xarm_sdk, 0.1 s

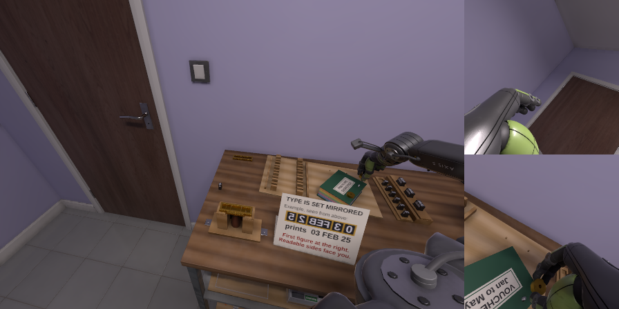R 260 -741 100, -1 0 -100, 55 -84 0, 16, tips 15 32 123, 24 62 125, 7 63 125, -10 43 56, -22 41 51. L 341 377 493, 75 -65 12, -57 -73 -38, 96, tips 15 12 123, 21 -106 124, 4 -106 125, -13 -107 122, -28 -104 102. Base. Head -33 36. Camera 93 -49 573, 68 -44 -59, -54 -84 0
right.set_servo_cartesian([260.2, -740.6, 100.4, -179.9, 0.5, 33.2])
right.set_gripper_position(140)
right.move_thumb(14.9, 31.8, 123.5)
right.move_index(24.1, 62.5, 124.8)
right.move_middle(6.6, 62.9, 124.8)
right.move_ring(-10.5, 42.9, 55.7)
right.move_little(-21.8, 41.5, 50.6)
left.set_servo_cartesian([340.6, 376.9, 493.3, -72.0, -66.2, -147.6])
left.set_gripper_position(850)
left.move_thumb(15.0, 12.0, 123.1)
left.move_index(21.1, -105.6, 124.2)
left.move_middle(4.0, -106.2, 125.3)
left.move_ring(-12.6, -106.9, 121.5)
left.move_little(-28.1, -104.4, 102.2)
base.move(0.0, 0.0, 0.0)
head.move(-32.9, 36.0)

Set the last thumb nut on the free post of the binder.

right.set_servo_cartesian([252.2, -732.6, 100.4, -179.9, 0.5, 39.7])
right.set_gripper_position(6)
right.move_thumb(16.2, 50.4, 116.9)
right.move_index(22.2, 53.3, 121.7)
right.move_middle(6.3, 52.9, 120.8)
right.move_ring(-10.8, 43.2, 55.2)
right.move_little(-21.3, 41.4, 50.7)
left.set_servo_cartesian([340.5, 376.9, 493.3, -72.0, -66.3, -147.6])
base.move(-0.1, -0.1, 0.0)
head.move(-32.8, 35.9)
